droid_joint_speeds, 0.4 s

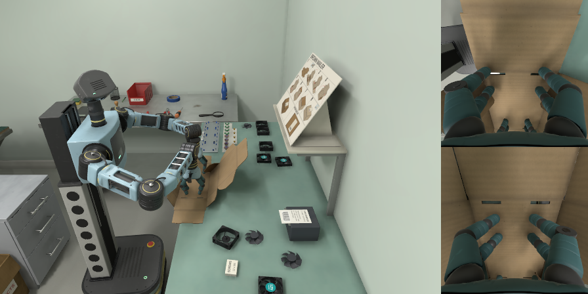R joints 74 33 -78 103 -103 96 74, 448 -94 817, 0 0 -100, -99 11 0, 45, tips 19 -31 131, 19 31 131, -19 31 131, -19 -30 131. L joints 66 29 -67 98 -107 99 57, 460 71 822, -1 -8 -100, 99 -12 0, 75, tips 19 46 131, 19 -46 131, -19 -44 131, -19 45 131. Torso joints 588. Base. Camera 509 -1251 1698, 6 87 -49, 100 -8 -3

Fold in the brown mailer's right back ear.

[0.00, 0.00, 0.00, 0.00, 0.00, 0.00, 0.00, 0.60, 0.000, 0.002, 0.000, 0.000, -0.003, -0.001, 0.000, 0.000, 0.000, 0.000, 0.000, 0.000, -0.08, 0.30, 0.15, 0.05, 0.17, -0.10, -0.25, 0.32, 0.000, 0.000, 0.000, 0.000, 0.000, 0.000, 0.000, -0.003, 0.001, 0.000, 0.000, 0.000, 0.000, 0.000, 0.000, 0.000]
